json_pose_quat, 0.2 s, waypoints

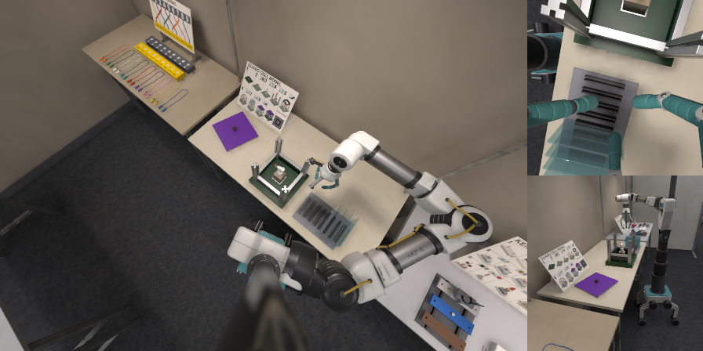R 386 -99 1153, -2 5 -100, 84 -54 -5, 44, tips 0 -28 199, 25 14 199, -25 14 199. Base. Head 24 69. Camera 28 15 1992, 33 15 -93, 40 -92 0
{"arm": {"position": [0.386, -0.099, 1.153], "rotation": [0.028, -0.878, -0.478, -0.002], "gripper": 0.044, "thumb": [0.000, -0.028, 0.199], "index": [0.025, 0.014, 0.199], "middle": [-0.025, 0.014, 0.199]}, "base": [0.000, 0.000, 0.000], "head": [0.415, 1.200]}

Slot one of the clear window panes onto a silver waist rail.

{"arm": {"position": [0.384, -0.103, 1.150], "rotation": [0.028, -0.886, -0.462, -0.002], "gripper": 0.046, "thumb": [0.000, -0.030, 0.199], "index": [0.026, 0.015, 0.199], "middle": [-0.026, 0.015, 0.199]}}
